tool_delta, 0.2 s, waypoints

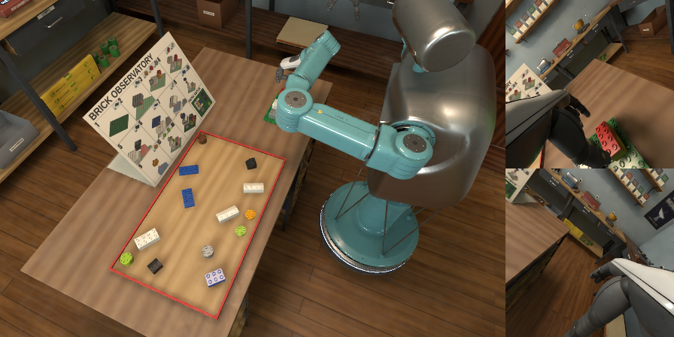R 358 684 1180, 0 100 0, -83 0 55, 96, tips 15 -12 123, 21 106 124, 4 106 125. L 142 795 904, 0 100 -1, 92 -1 -40, 48, tips 14 -4 124, 15 -89 125, 6 -44 74. Base. Camera 888, 1 83 55, 100 -1 0

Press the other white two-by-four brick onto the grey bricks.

R500500500 L500500500t500500500i500499500m500500500 B504504499
